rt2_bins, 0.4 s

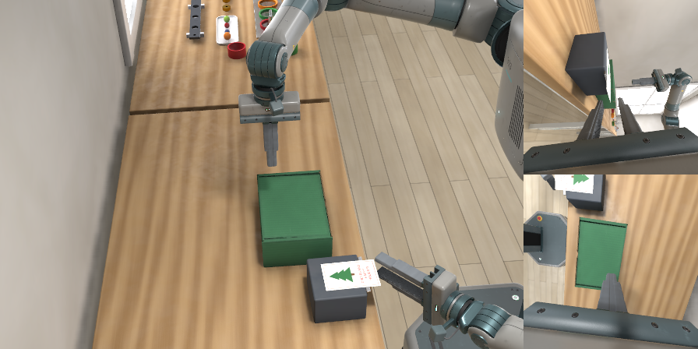R 650 -28 195, 0 0 -100, 100 -1 0, 0. L 433 212 77, 67 -74 -5, 9 1 100, 34. Base. Camera 691 1302 1227, -1 -78 -63, -100 5 -5

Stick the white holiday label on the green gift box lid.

0 128 128 133 128 128 128 254 135 128 129 128 128 128 187 128 128 128
